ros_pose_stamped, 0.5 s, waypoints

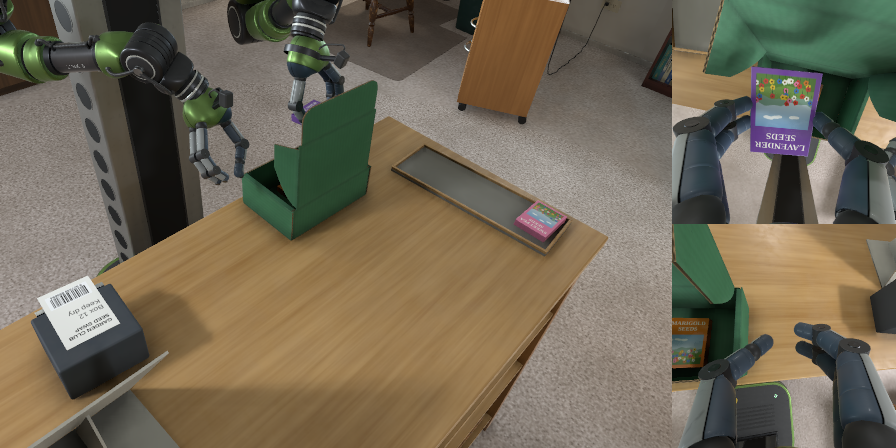R 379 -108 132, 66 -16 -73, -1 -98 20, 23, tips 0 -21 145, 12 19 146, -12 20 146. L 405 96 185, 25 11 -96, 10 -99 -9, 64, tips 0 39 145, 12 -42 147, -12 -42 146. Base. Camera 1005 -579 746, -45 57 -68, 73 68 9
right_pose: {position: {x: 0.3793, y: -0.1079, z: 0.1316}, orientation: {x: 0.930, y: 0.031, z: 0.354, w: 0.097}}
right_gripper: {position: 0.0232}
right_thumb: {thumb_x: 0.0000, thumb_y: -0.0207, thumb_z: 0.1455}
right_index: {index_x: 0.0115, index_y: 0.0194, index_z: 0.1463}
right_middle: {middle_x: -0.0115, middle_y: 0.0199, middle_z: 0.1463}
left_pose: {position: {x: 0.4053, y: 0.0962, z: 0.1848}, orientation: {x: -0.989, y: -0.046, z: -0.128, w: 0.051}}
left_gripper: {position: 0.0640}
left_thumb: {thumb_x: 0.0000, thumb_y: 0.0394, thumb_z: 0.1451}
left_index: {index_x: 0.0115, index_y: -0.0415, index_z: 0.1466}
left_middle: {middle_x: -0.0115, middle_y: -0.0420, middle_z: 0.1463}
base: {forward: 0.0000, left: 0.0000, turn_left: 0.000}

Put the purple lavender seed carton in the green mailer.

right_pose: {position: {x: 0.3795, y: -0.1078, z: 0.1314}, orientation: {x: 0.930, y: 0.031, z: 0.354, w: 0.097}}
right_gripper: {position: 0.0236}
right_thumb: {thumb_x: 0.0000, thumb_y: -0.0209, thumb_z: 0.1456}
right_index: {index_x: 0.0115, index_y: 0.0198, index_z: 0.1464}
right_middle: {middle_x: -0.0115, middle_y: 0.0202, middle_z: 0.1464}
left_pose: {position: {x: 0.4100, y: 0.0630, z: 0.1074}, orientation: {x: -0.994, y: 0.015, z: -0.106, w: -0.001}}
left_gripper: {position: 0.0492}
left_thumb: {thumb_x: 0.0000, thumb_y: 0.0251, thumb_z: 0.1432}
left_index: {index_x: 0.0115, index_y: -0.0252, index_z: 0.1446}
left_middle: {middle_x: -0.0115, middle_y: -0.0335, middle_z: 0.1454}
base: {forward: 0.0001, left: 0.0001, turn_left: 0.000}
